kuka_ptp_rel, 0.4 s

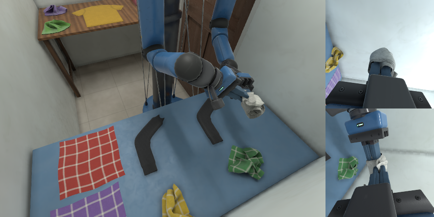R joints 14 -4 125 54 -89 -149, 486 -133 1062, 50 71 -49, 19 46 86, 5. L joints -38 -6 96 48 8 49, 514 -97 1019, 84 -53 9, -1 15 99, 6. Torso joints 739. Base. Camera 612 -556 1444, -48 37 -79, 58 81 2

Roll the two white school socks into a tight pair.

R: PTP_REL {A1 2.25, A2 -0.15, A3 1.19, A4 1.42, A5 -2.11, A6 0.20}
R: GRIP(39.1)
L: GRIP(0.4)
